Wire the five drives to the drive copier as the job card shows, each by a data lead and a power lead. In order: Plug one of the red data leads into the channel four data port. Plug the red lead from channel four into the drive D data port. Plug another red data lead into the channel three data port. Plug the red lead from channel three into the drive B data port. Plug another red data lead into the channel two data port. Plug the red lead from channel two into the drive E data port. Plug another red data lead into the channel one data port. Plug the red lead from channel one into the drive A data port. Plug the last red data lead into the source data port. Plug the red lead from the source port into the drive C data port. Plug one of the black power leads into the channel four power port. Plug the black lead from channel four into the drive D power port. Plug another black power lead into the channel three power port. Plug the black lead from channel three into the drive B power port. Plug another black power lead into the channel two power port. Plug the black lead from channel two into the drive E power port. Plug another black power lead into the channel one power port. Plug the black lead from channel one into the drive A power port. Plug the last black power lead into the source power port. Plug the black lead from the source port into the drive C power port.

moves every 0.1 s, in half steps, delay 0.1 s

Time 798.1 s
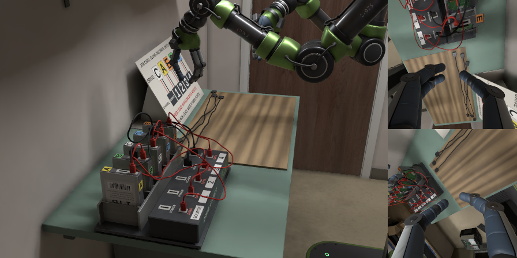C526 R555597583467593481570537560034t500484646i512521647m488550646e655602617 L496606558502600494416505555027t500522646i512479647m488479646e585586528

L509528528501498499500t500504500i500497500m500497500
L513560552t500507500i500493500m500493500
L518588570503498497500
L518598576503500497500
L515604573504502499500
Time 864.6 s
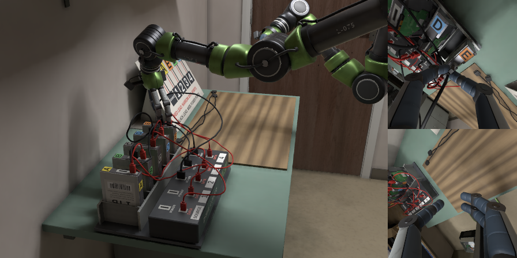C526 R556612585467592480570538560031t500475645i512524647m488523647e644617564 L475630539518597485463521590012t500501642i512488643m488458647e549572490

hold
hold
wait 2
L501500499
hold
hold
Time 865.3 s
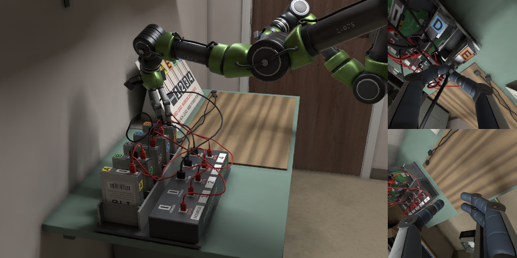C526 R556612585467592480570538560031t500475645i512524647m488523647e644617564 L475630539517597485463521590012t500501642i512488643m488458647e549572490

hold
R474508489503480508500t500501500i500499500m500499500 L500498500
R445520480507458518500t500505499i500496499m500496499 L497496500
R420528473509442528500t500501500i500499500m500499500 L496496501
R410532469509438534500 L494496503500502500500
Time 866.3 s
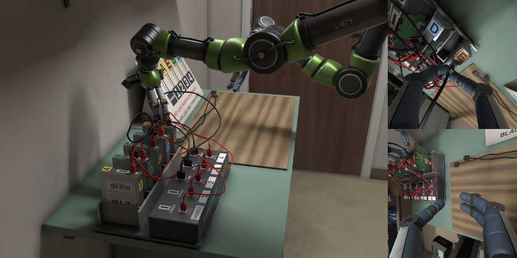C526 R531621577453581464513547587028t500477645i512522647m488522647e631615571 L473630540517597485463521591012t500501642i512488643m488458647e547568491

R385544449498454554500
R385548444496464550500
R386554439496472544500
R397560436496482533500
R410562435499490521500
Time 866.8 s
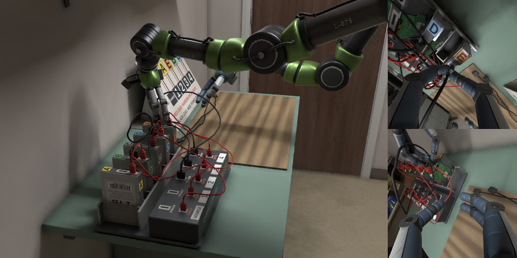C526 R505632565441560447470545584028t500477645i512522647m488522647e613608575 L473630540517597485463521591012t500501642i512488643m488458647e547568491

R430556440
R446546450
R468530466
hold
hold
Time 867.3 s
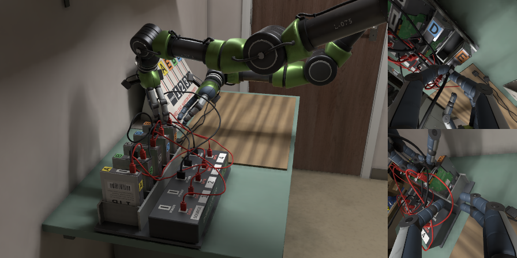C526 R494640556439557445467544583028t500477645i512522647m488522647e604604574 L473630540517597485463521591012t500501642i512488643m488458647e547568491

R501500499
hold
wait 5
R494506492 L506496497
R487512485
R481518479
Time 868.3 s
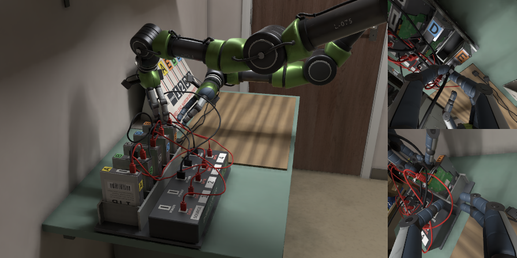C526 R493641555439557446467544584028t500477645i512522647m488522647e604604574 L473630540517597485463521591012t500501642i512488643m488458647e547568491

R480518478 L503498497
R486514483
hold
hold
hold
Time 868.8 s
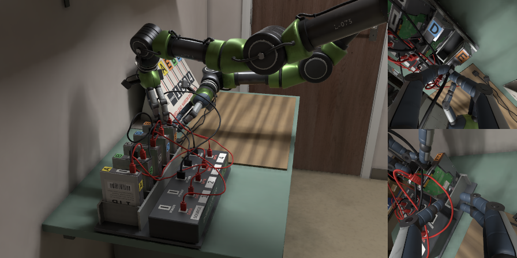C526 R490644552439557446467544584028t500477645i512522647m488522647e600602573 L473630540517597485463521591012t500501642i512488643m488458647e547568491

hold
hold
Rt500505500i500495500m500495500 Lt500486491i500519490
hold
Rt500505500i500495500m500495500
Rt500505500i500495500m500495500
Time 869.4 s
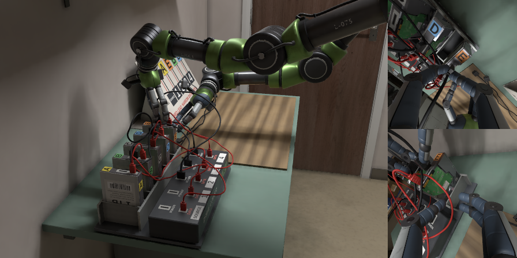C526 R490645552439558446467544584022t500480645i512519647m488519647e600602573 L473630540517597485463521591012t500501642i512487643m488458647e547568491

Rt500505500i500495500m500495500
Rt500505500i500495500m500495500 Lt500491495i500513495
Rt500505500i500495500m500495500
Rt500505500i500495500m500495500
Rt500505500i500495500m500495500
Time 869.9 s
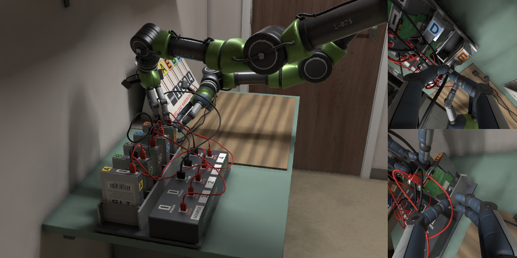C526 R490644552439558446467544584007t500487645i512512647m488512647e600602573 L473629540517597485463521591013t500502642i512486643m488458647e547568491

Rt500505500i500495500m500495500
Rt500505500i500494500m500495500
Rt500505500i500494500m500495500
Rt500506500i500493500m500494500
Rt500504499i500496499m500497499
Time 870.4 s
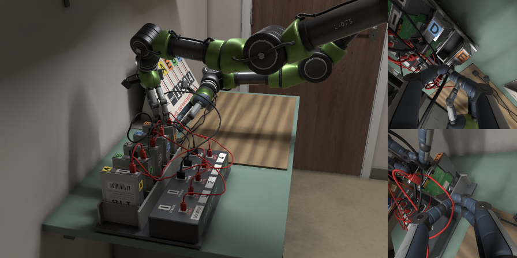C526 R490644552439558446467544584000t500493646i512506648m488506647e600602573 L473629540517597485463521591013t500502642i512486643m488458647e547568491

Rt500509496i500492496m500493497
Rt500514493i500488494m500489495
R501496499t500515493i500487494m500488495
R504484499m500489495
R508472497t500513494
R511462497
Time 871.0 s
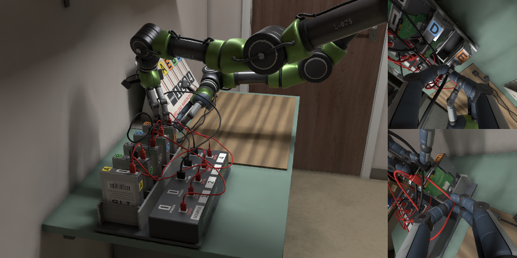C526 R490643552439557446467544584000t500496646i512504647m488503647e600602573 L473629540517597485463521591013t500502642i512486643m488458647e547568491

R513458496
R513458496
R513460496
R510470496
hold
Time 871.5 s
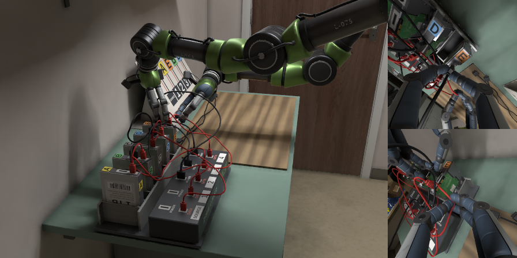C526 R492636552439558446467544584000t500496646i512504647m488503647e603604572 L473629540517597485463521591013t500502642i512486643m488458647e547568491

hold
hold
hold
L508498497
L513498496
L517500494
